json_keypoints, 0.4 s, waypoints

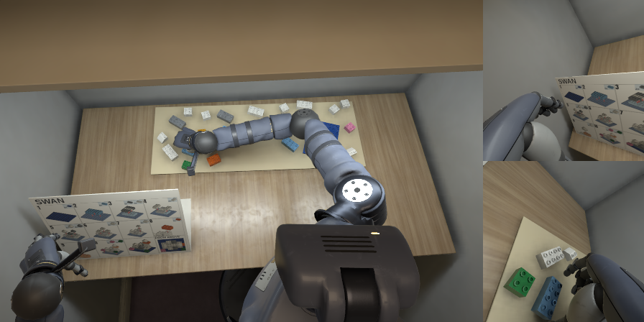R 619 -141 53, 8 -23 -97, 93 36 0, 53, tips 15 0 124, 15 93 126, 6 44 74, -10 40 66, -21 39 59. L 503 314 340, 0 0 -100, -100 0 0, 96, tips 15 12 123, 21 -106 124, 4 -106 125, -13 -107 122, -28 -104 102. Camera 167 85 1098, 24 -29 -93, -74 -68 2
{"right": {"points": [608.4, -113.9, 169.8, 584.5, -154.8, 53.6, 652.8, -128.1, 53.3], "thumb": [15.5, 0.0, 124.4], "index": [15.3, 92.9, 125.5], "middle": [6.0, 43.6, 74.5], "ring": [-9.7, 40.3, 66.3], "little": [-21.3, 38.7, 59.2]}, "left": {"points": [502.7, 313.6, 460.0, 444.7, 313.6, 340.0, 560.7, 313.6, 340.0], "thumb": [15.0, 12.0, 123.1], "index": [21.1, -105.6, 124.2], "middle": [4.0, -106.2, 125.3], "ring": [-12.6, -106.9, 121.5], "little": [-28.2, -104.4, 102.2]}}

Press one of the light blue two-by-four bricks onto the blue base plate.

{"right": {"points": [608.4, -113.1, 147.4, 589.8, -152.0, 31.2, 647.6, -129.4, 31.0], "thumb": [15.5, 8.5, 124.4], "index": [15.3, 85.9, 125.5], "middle": [6.0, 43.6, 74.9], "ring": [-9.7, 40.4, 66.7], "little": [-21.2, 39.5, 58.5]}, "left": {"points": [502.8, 313.7, 460.0, 444.8, 313.6, 340.0, 560.8, 313.6, 339.9]}}
